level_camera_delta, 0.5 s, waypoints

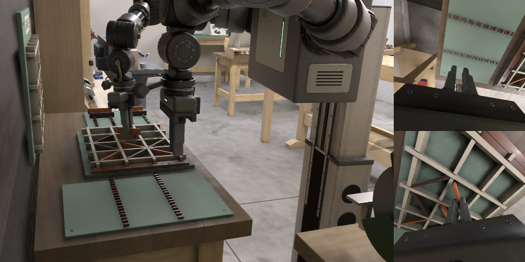R -200 388 1221, 8 100 -5, 45 0 89, 6. L -33 301 825, 0 100 0, -33 0 95, 15. Camera 437, 1 30 95, 100 -4 0

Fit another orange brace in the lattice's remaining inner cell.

R498514501501499501494 L500500500
